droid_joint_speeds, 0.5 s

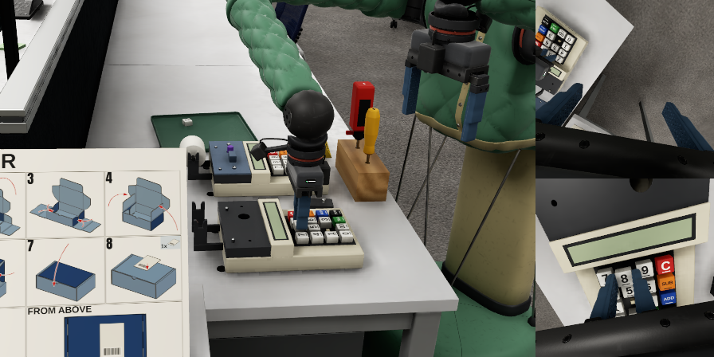R joints 100 5 -111 86 -78 71 102, 753 206 70, -1 0 -100, -42 -91 1, 21. L joints 110 67 -91 103 -79 105 -142, 716 466 354, 0 0 -100, 0 100 0, 110. Torso joints 524. Base. Camera 1479 1145 711, -51 -74 -43, -84 55 5

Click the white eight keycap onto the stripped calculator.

[-0.01, 0.00, -0.01, 0.00, -0.01, -0.01, 0.00, 1.00, 0.00, 0.00, 0.00, 0.00, 0.00, 0.00, 0.00, 0.00, 0.000, 0.000, 0.000, 0.000]
